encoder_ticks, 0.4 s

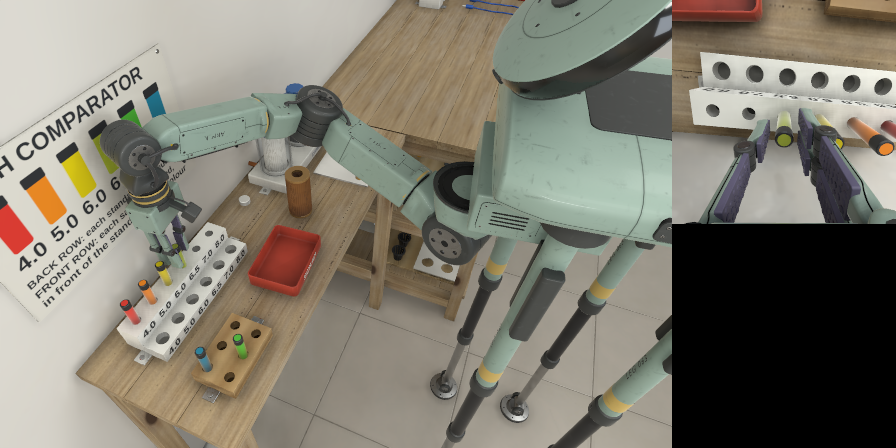R joints 26 108 -78 83 -73 104 -117, 745 172 104, -1 0 -100, 4 100 0, 30. Torso joints 581. Base. Camera 289 616 767, 19 -65 -73, -96 -27 -1
2338,3274,1158,2989,1216,3228,720,30,581,0,0,2048

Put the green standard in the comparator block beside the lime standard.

2329,3300,1177,2962,1234,3255,715,30,581,0,0,2048
